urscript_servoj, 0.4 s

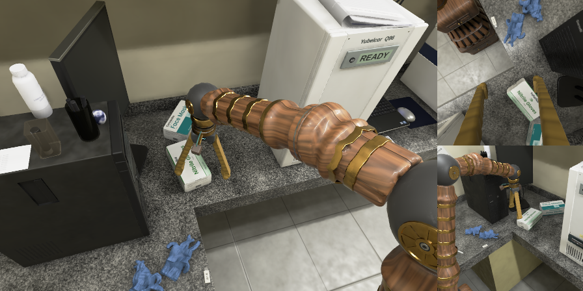R joints -17 14 104 0 62 37, 711 212 1060, -1 1 -100, 34 94 0, 140. Camera 180 362 1870, 60 -23 -77, -29 -96 6
servoj([-0.2947, 0.2504, 1.8236, 0.0084, 1.0735, 0.6428])
rq_move(0)

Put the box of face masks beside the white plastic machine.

servoj([-0.2560, 0.3772, 1.6656, -0.0024, 1.0962, 0.6839])
